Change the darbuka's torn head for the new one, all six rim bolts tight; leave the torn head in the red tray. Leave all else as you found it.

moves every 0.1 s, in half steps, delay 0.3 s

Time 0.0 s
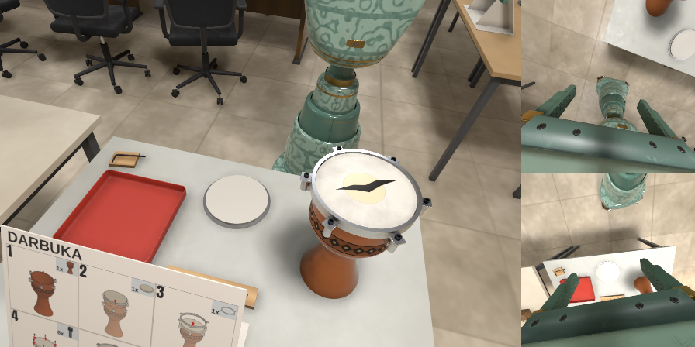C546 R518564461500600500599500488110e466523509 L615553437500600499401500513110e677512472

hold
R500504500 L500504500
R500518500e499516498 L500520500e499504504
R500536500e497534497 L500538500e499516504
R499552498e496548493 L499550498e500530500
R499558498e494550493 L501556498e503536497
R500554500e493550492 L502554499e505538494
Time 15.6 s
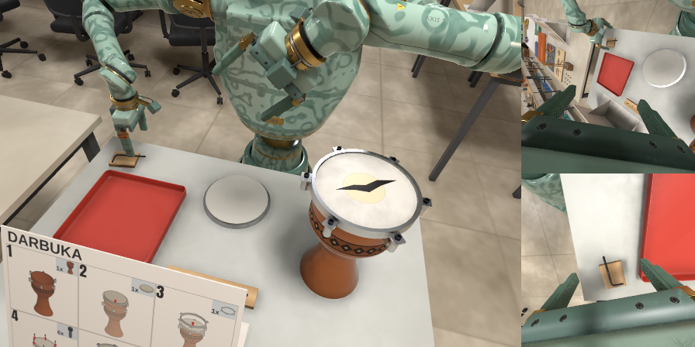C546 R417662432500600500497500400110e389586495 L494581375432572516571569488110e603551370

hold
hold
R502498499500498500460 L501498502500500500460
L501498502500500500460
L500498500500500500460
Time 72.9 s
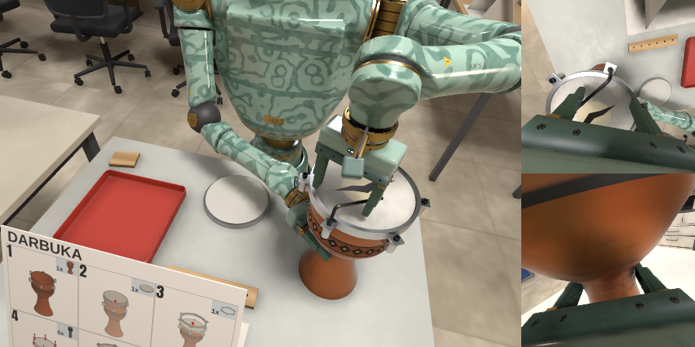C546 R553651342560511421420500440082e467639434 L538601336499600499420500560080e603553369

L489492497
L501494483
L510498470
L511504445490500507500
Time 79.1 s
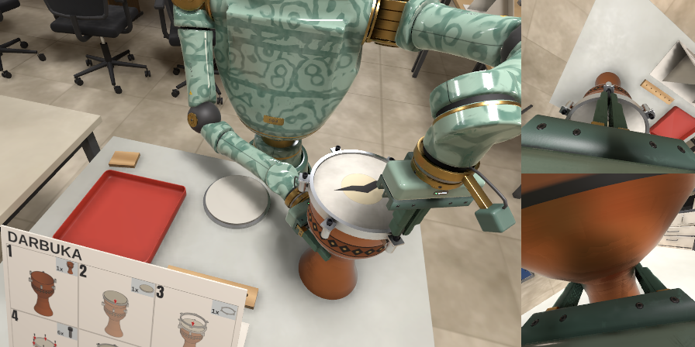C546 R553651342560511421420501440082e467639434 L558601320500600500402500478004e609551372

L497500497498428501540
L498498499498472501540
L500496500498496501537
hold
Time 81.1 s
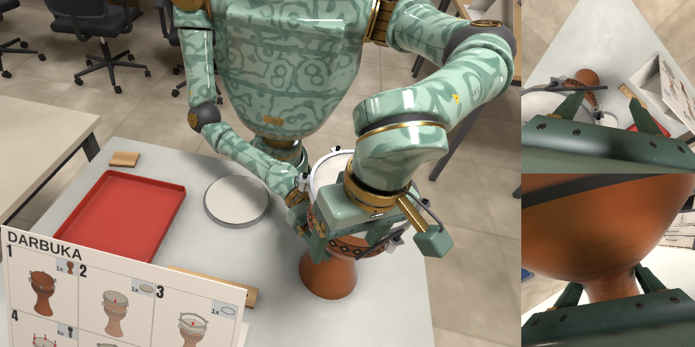C546 R553651342560511421420501440082e467639434 L537601310500600500403500474079e583552366

L581496576500544500500
L556498611502544499500
L507498634502546499500
L457498634502546499500
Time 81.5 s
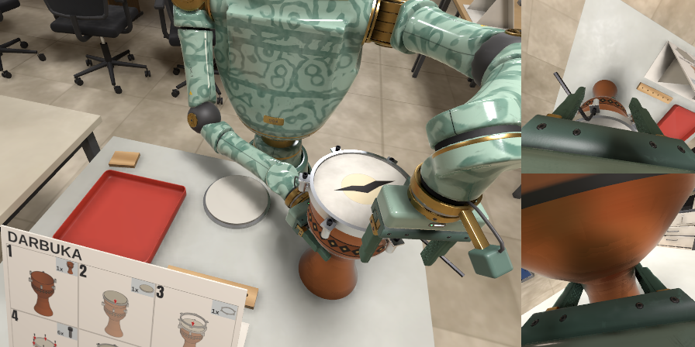C546 R553651342560511421420501440082e467639434 L556601310500600499400500506079e596555367

L417498598502544499500
R501500502 L398500549504542501500
L398500487504538501500
L418500437502532499500
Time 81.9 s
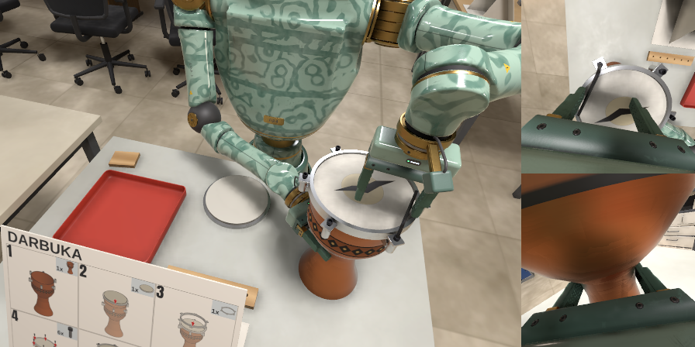C546 R553651342560511421420501440082e467639434 L552601337500600498409501541080e615554374

L466500400500518500500
L515498389
L558498409
L583498444498500501500
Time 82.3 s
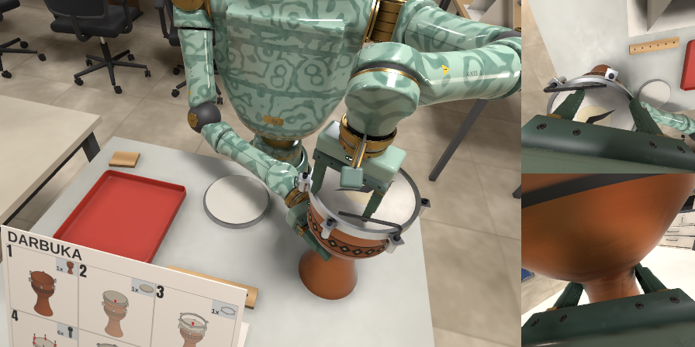C546 R553651342560511421420501440082e467639434 L537601327501600501421500561079e596555367

L598498487
L602498526
L583498567
L550498598
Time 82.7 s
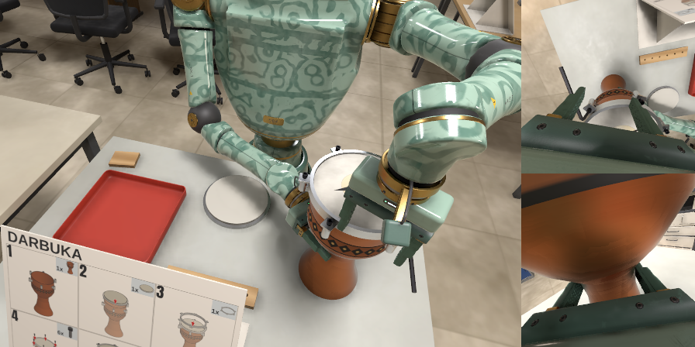C546 R553651342560511421420501440082e467639434 L551601314500600501421499561079e599558367

L497498614
L447498610
L404498571
L383500521
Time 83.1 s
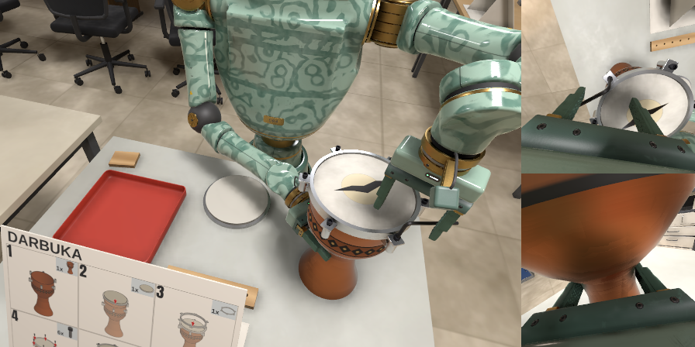C546 R553651342560511421420501440082e467639434 L563601328500600499421501561079e616558374

L392500461
L419498418
L474498391
L523500389
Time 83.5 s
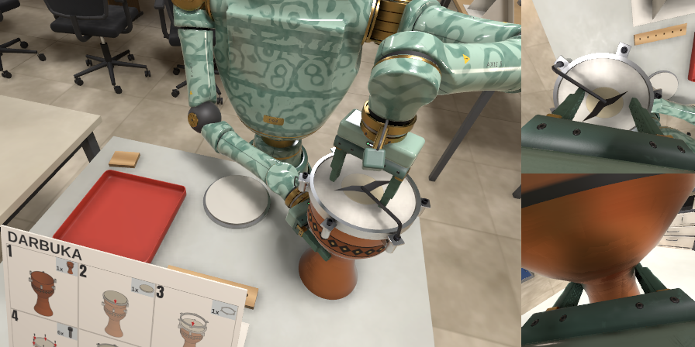C546 R553651342560511421420501440082e467639434 L543601339501600500421501561079e611554372

L564500414
L586500451
L599496495
L600498533
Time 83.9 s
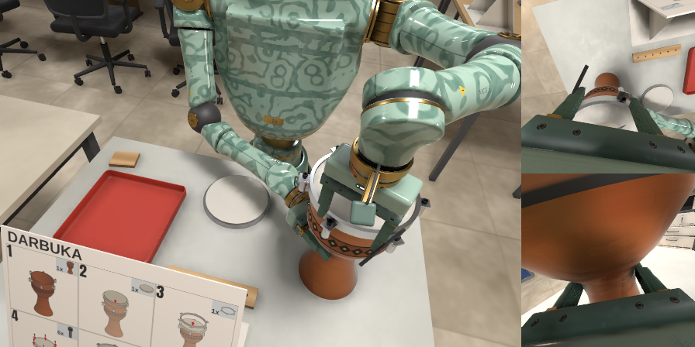C546 R553651342560511421420501440082e467639434 L541601318500600501421499561079e593556366

L577498575
L542498606
L486498615
L439498602
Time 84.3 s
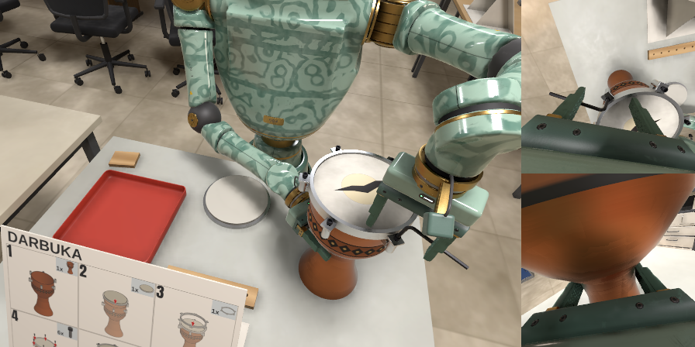C546 R553651342560511421420501440082e467639434 L560601318500600500421500561079e606558369

L398498558
L381498508e408490457
L394500453
L427500411
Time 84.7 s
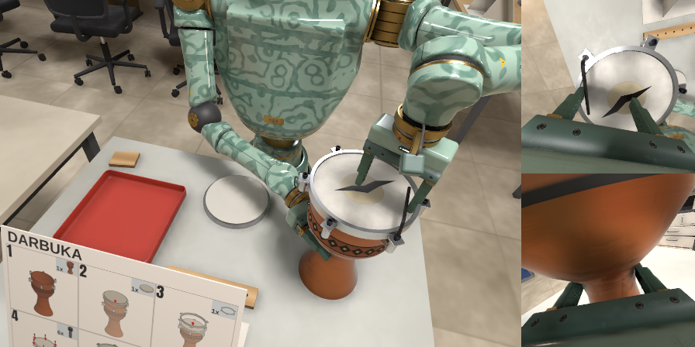C546 R553651342560511421420501440082e467639434 L555601339500600499421501561080e618556376

L484500390
L532500392
L570500420
L588498459
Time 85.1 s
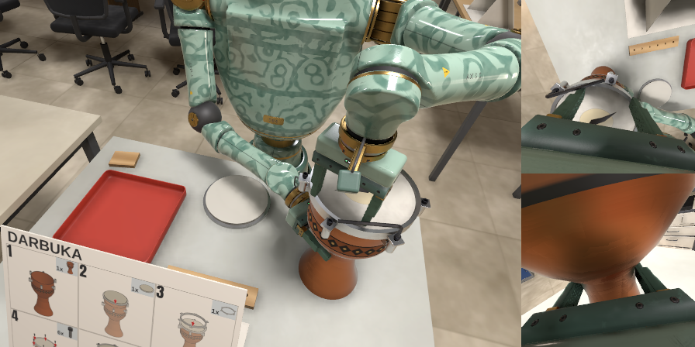C546 R553651342560511421420501440082e468639435 L537601327501600501421500561079e598555367

L597498504
L596498540
L570498567
L539498580
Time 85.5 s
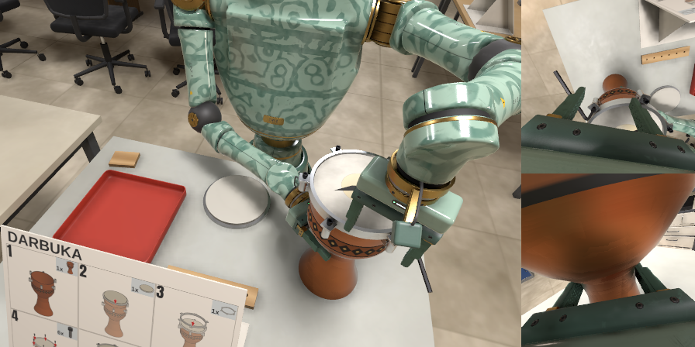C546 R553651342560511421420501440082e467639435 L551601314500600501421499561079e597558367

L504496576
L484496563
L473496542
L473494523
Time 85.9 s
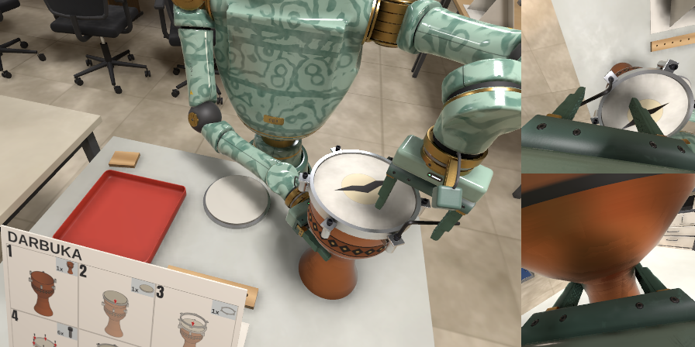C546 R553651342560511421420501440082e467639435 L563600329500600499421500561079e618557375

L481492506
L490492495
L502494480
L511498466499500502500
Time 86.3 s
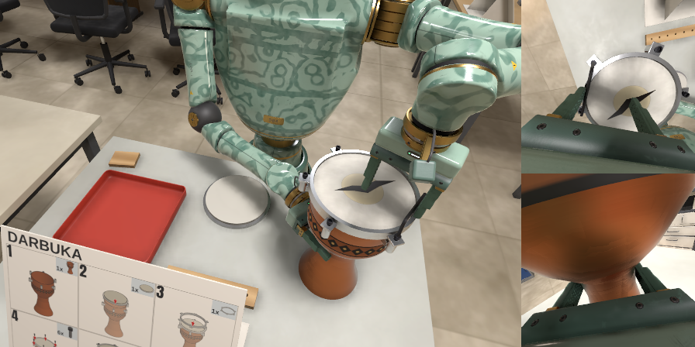C546 R553651342560511421420501440082e468639435 L559600334500600500421500561079e618556375

L512504442488500510500
L507508427478500517500
L505506446481500514500
hold
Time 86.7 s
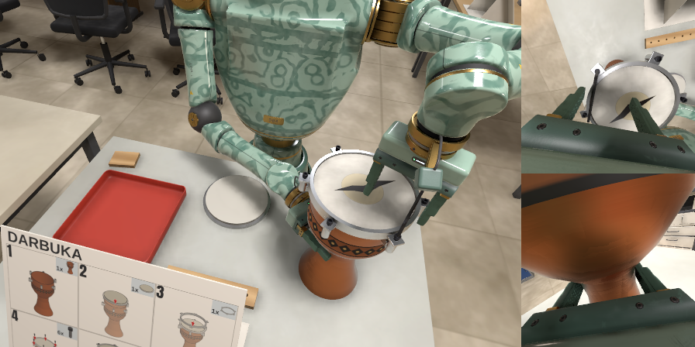C546 R553651342560511421420501440082e468639435 L559599329499600499421500561079e616556374

L499498498496500501500
hold
L500498500498500501460
L500498500500500500460
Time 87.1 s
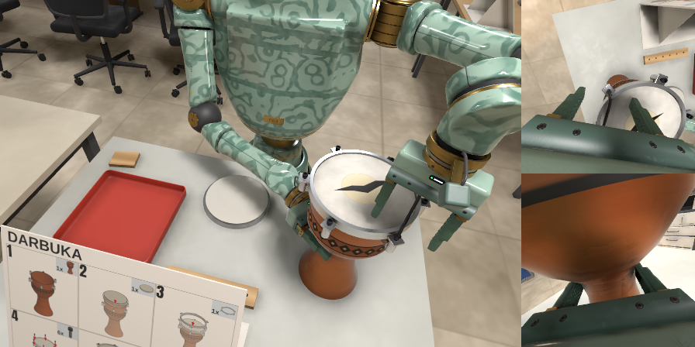C546 R553651342560511421420501440082e467639435 L560600320491599490421499561079e617560374

L501500502500500500460
L501500502500500500460
L501498502500500500465
hold
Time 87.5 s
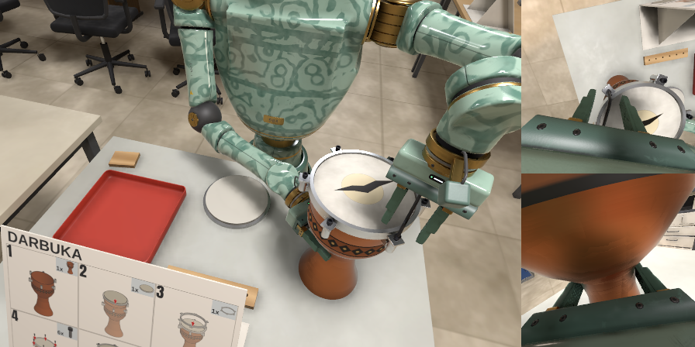C546 R553651342560511421420501440082e467639435 L560600320491599489421500561035e617560374

L498498501500492500500
L496498501507452496500
L494498502513408494500
L494498500517384495500
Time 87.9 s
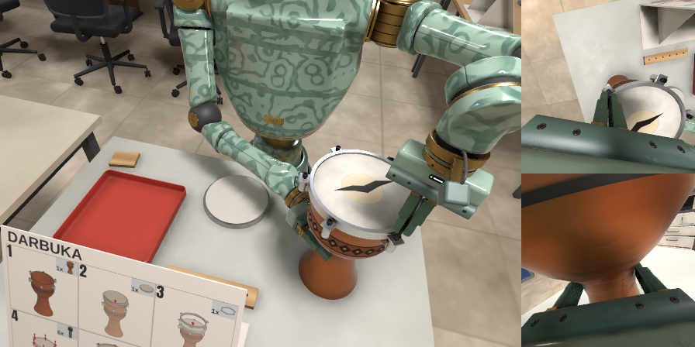C546 R553651342560511421420501440082e467639435 L560600320491599489421500561004e617560374

L493498498516378499500
L495498497511378501500
L496498499504380501500
L498498499500380500500
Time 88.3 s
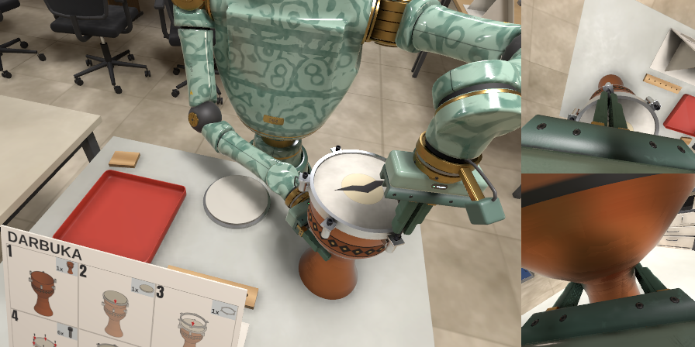C546 R553651342560511421420501440082e468639435 L559600320500600497400500500004e612555372

L497498497498386499500
L499498498498426501500
hold
L500498500500496500500
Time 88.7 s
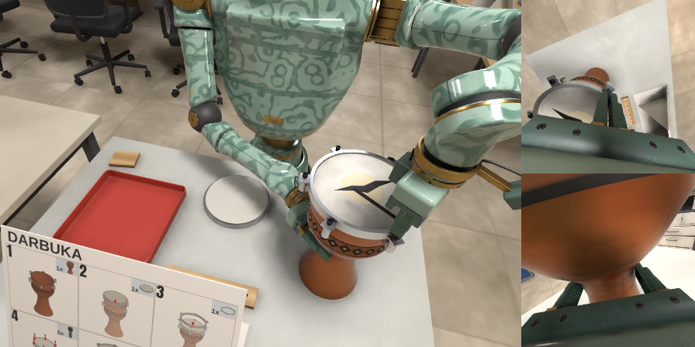C546 R553651342560511421420501440082e468639435 L558600319500600500436500424004e607548372

hold
hold
L501494502
L501488502
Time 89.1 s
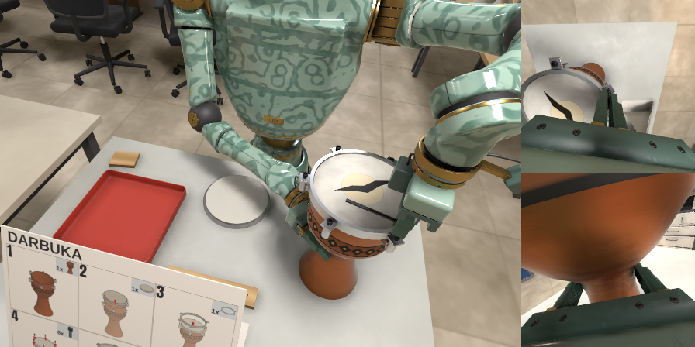C546 R553651342560511421420501440082e467639435 L558600319500600500454500411004e607546373

L501482502
L501480504500504500500
L510484512500520500500
L521490523500542500500
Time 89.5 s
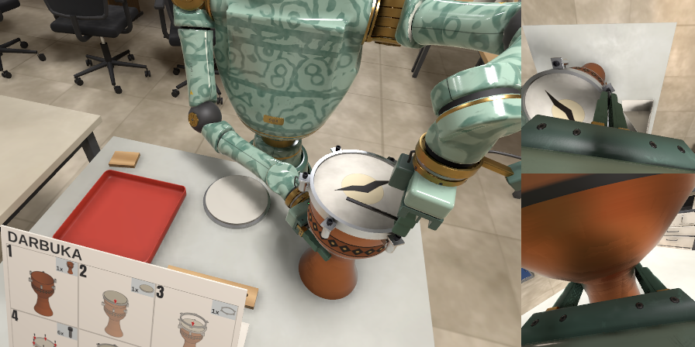C546 R553651342560511421420501440082e468639435 L558598319500600500454500411004e607545373

L537496539501568502500
L549500552502588501500
L555500559502600501500
L556502561502604499500
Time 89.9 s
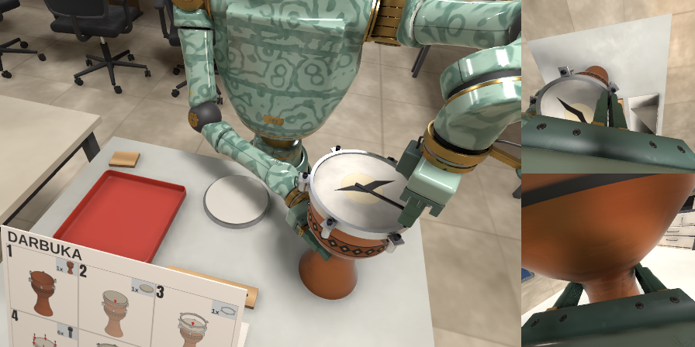C546 R553651342560511421420501440082e468639435 L561596322500600499437500423004e610545374

L552504555502596499500
L543506548502582499500
L528512529502560499500
L513518515502540499500
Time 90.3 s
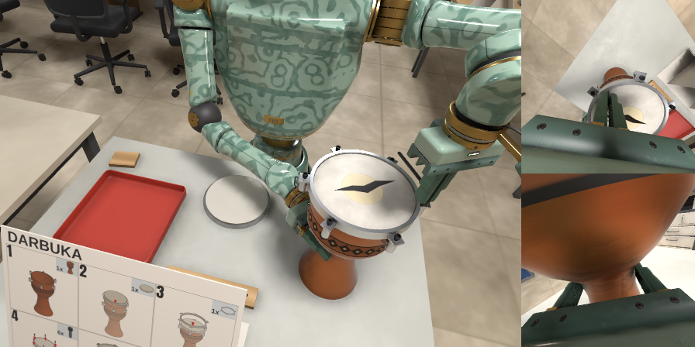C546 R553651342560511421420501440082e467639435 L572596334500600499402499483004e624550381

L502514506502520499500
L501504502500508500500
hold
hold
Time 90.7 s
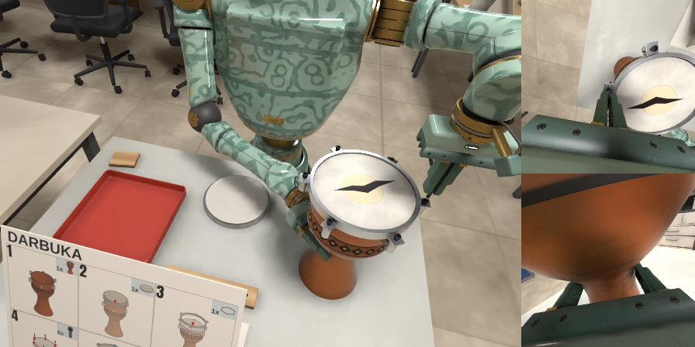C546 R553651342560511421420501440082e467639435 L577599339500600500402500522004e631555385

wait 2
L500502500
L500504500
L500506500
L501504502
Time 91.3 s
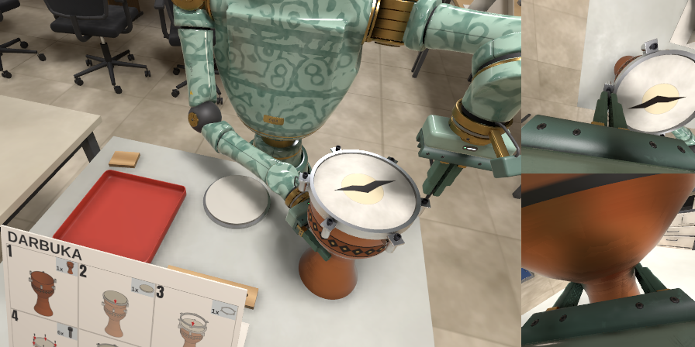C546 R553651342560511421420501440082e467639435 L577599339500600500403500523004e632556386

L501504502
L500504500
hold
hold
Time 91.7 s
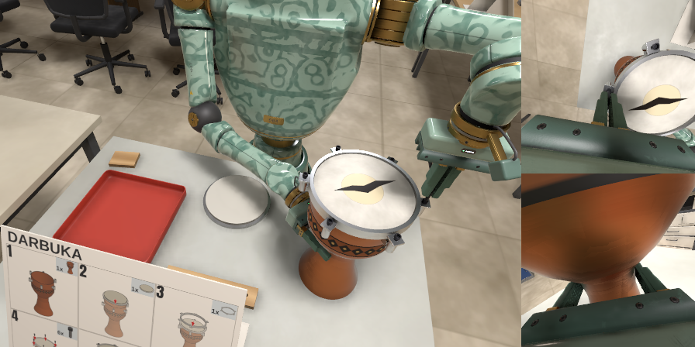C546 R553651342560511421420501440082e467639435 L577600339500600500403500523004e632556385

L501500502
hold
L500500500500492500500
L498498501500452500500
L496498501499408498500
L496498499499384498500
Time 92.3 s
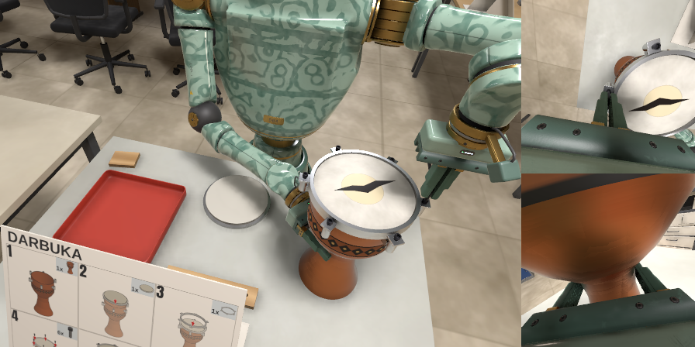C546 R553651342560511421420501440082e467639435 L577601339500600500403500523004e632557386

L496498499500378500500
L497498497500378500500
L497498497500388500540
L498498499498428499540
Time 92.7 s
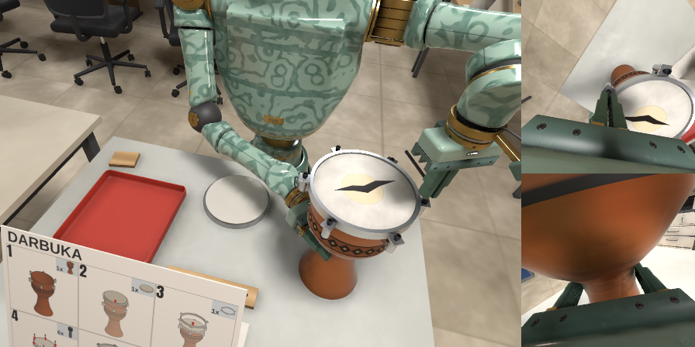C546 R553651342560511421420501440082e468639435 L576601339500600500405500469004e631553386

L500498500498472499540
L501498502500496500540
L500498500500500500535
hold
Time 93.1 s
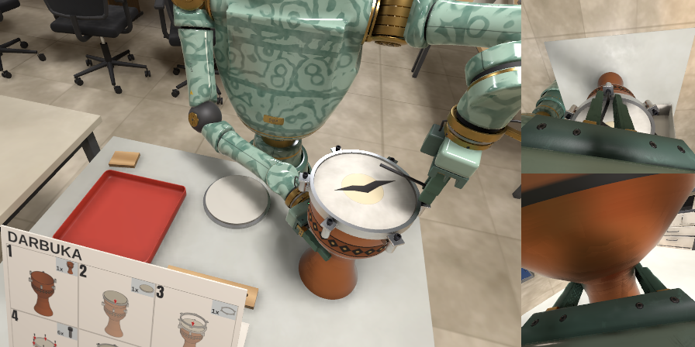C546 R553651342560511421420501440082e468639435 L576601338500600500451500413034e630549386

L493500504500504500500
L454502522500520500500
L417502535500536500500
L409502523500544500500
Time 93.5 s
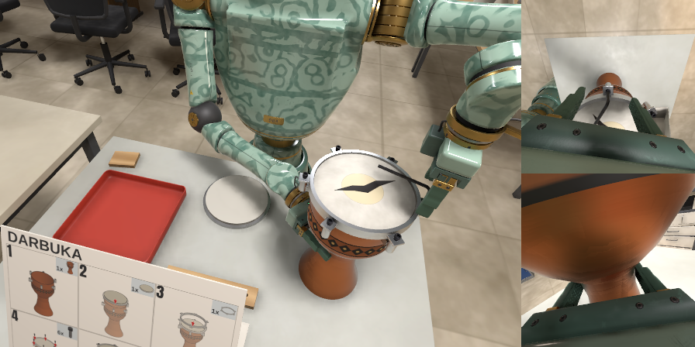C546 R553651342560511421420501440082e467639435 L576601338501600500453500412079e630549386

L427500499501544502500
L448500486501544502500
L458500485501546502500
L466500477500546500500
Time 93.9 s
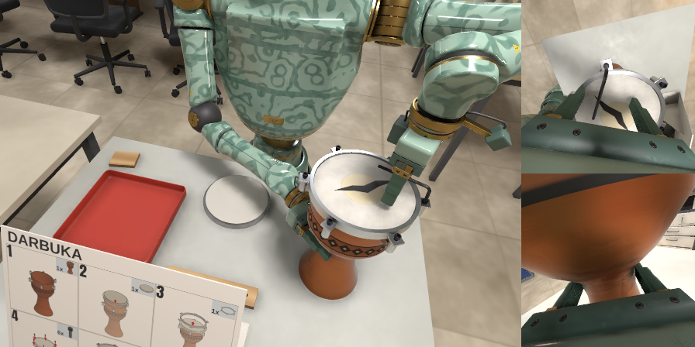C546 R553651342560511421420501440082e468639435 L562601343501600500435500424079e624547381

L472498462500544500500
L489500443501544502500
L513500431499546502500
L556498435498546501500
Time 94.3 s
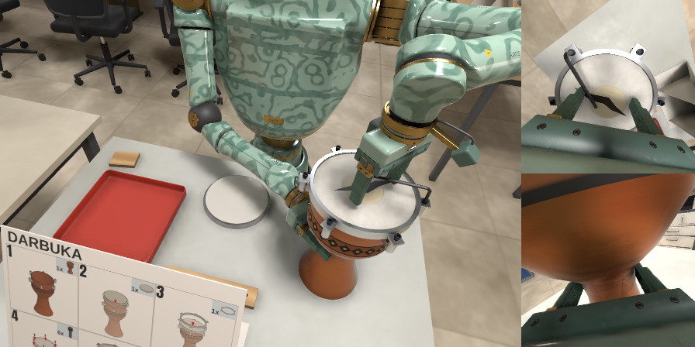C546 R553651342560511421420501440082e467639435 L553601339501600500414501449079e615548376

L593498455498544501500
L608498497498544501500
L598498540498544501500
L574498580500546500500
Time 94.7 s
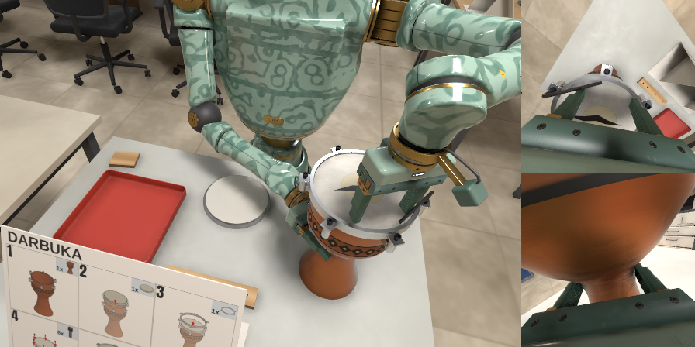C546 R553651342560511421420501440082e467639435 L558601325500600501401500483079e614554374

L549498608500546500500
L506498625502544499500
L463498626502544499500
L424500596501544498500
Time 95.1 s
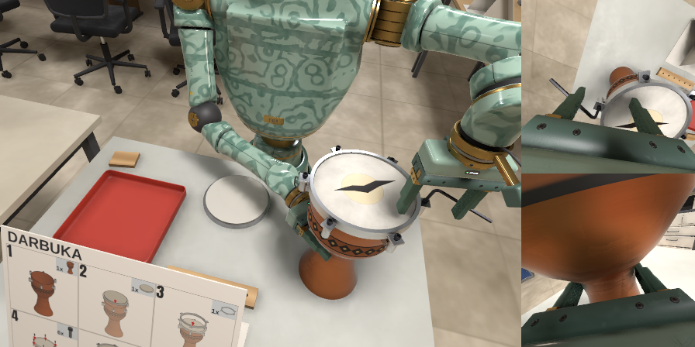C546 R553651342560511421420501440082e467639435 L575601332499600500401499511079e628557382

L404500556502544499500
L400500494504540499500e422494434
L411500441502532501500e413506432
L455500399501518502500e431514450
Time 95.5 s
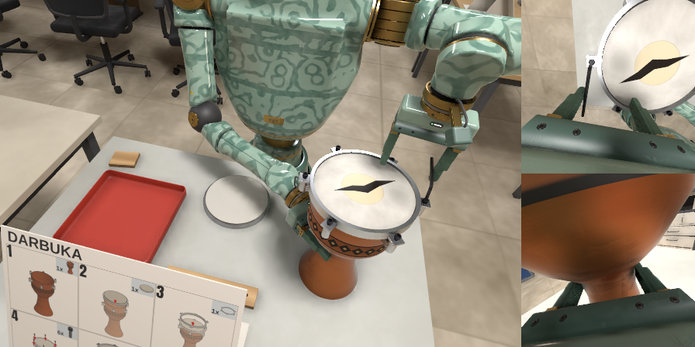C546 R553651342560511421420501440082e467639434 L570601355500600498409501542079e634557388

L508500381
L559500403
L589500442
L604498492
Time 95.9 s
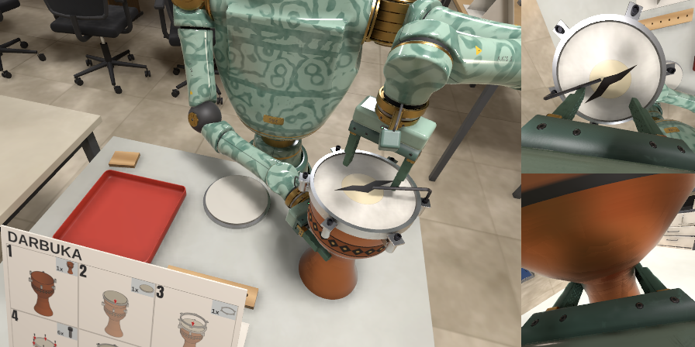C546 R553651342560511421420501440082e468639435 L554601346500600500421500562079e619558376

L600498533
L574498572
L541498596
L496498606
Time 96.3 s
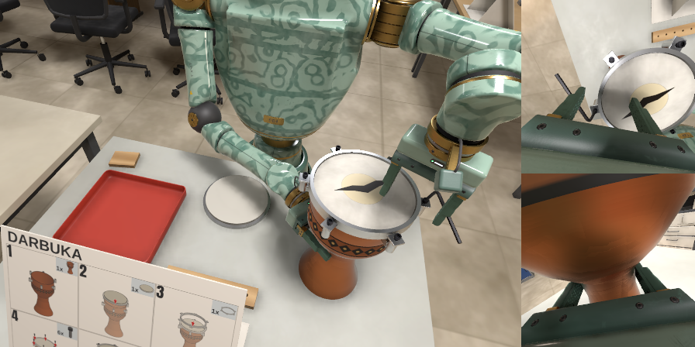C546 R553651342560511421420501440082e467639435 L569601333499600500421500562079e624560379

L455498599
L414498568504500499500
L390498529
L389500471
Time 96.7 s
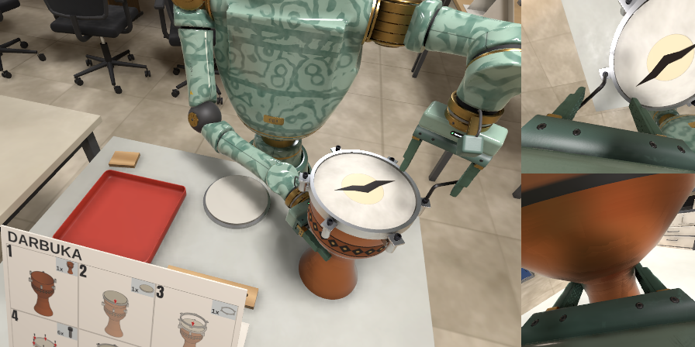C546 R553651342560511421420501440082e467639434 L579601350499600498421500562079e638561391

L410500423
L462500388
L518500380
L569498408
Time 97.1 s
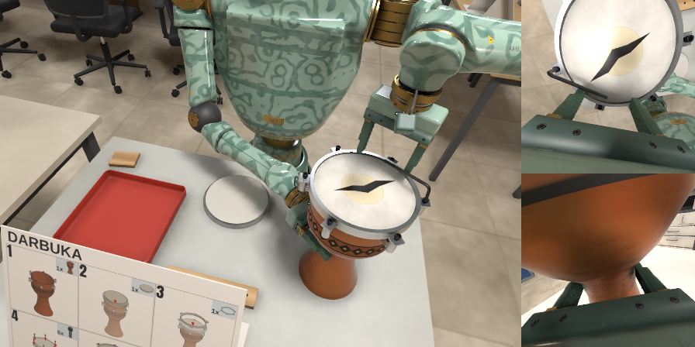C546 R553651342560511421420501440082e467639435 L559601356500600500422500562079e626557381

L594500451
L602498501
L594498541
L567498576
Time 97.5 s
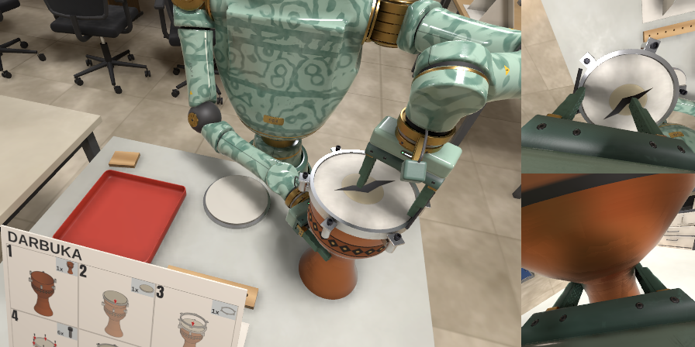C546 R553651342560511421420501440082e467639435 L560601334500600501422499562079e618559375

L534498598
L488498606
L445498596
L407498559e461486462
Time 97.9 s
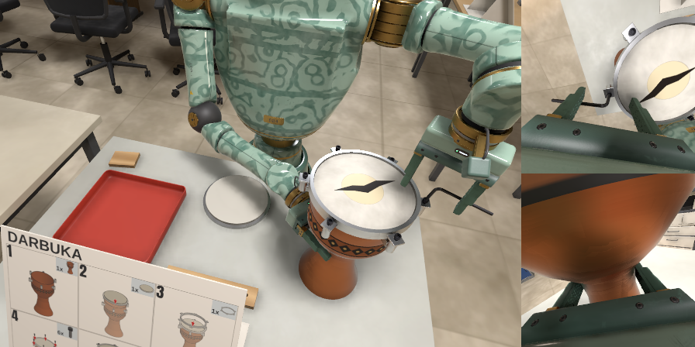C546 R553651342560511421420501440082e467639435 L579601343500600500422500562079e636561389

L386500517e425486431
L392500461e408492423
L418500414
L474500385
